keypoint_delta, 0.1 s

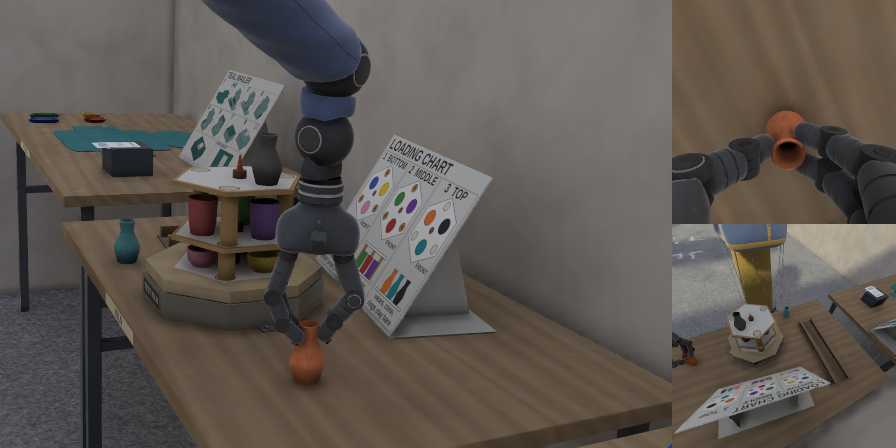R -5 427 1083, 0 100 -1, -100 0 4, 16, tips 0 -19 176, 15 18 178, -15 20 178. Base. Camera 507, 2 25 97, 100 -7 0

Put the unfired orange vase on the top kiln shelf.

R500473503485500501515500500t500507497i500494498m500492498 B500500500
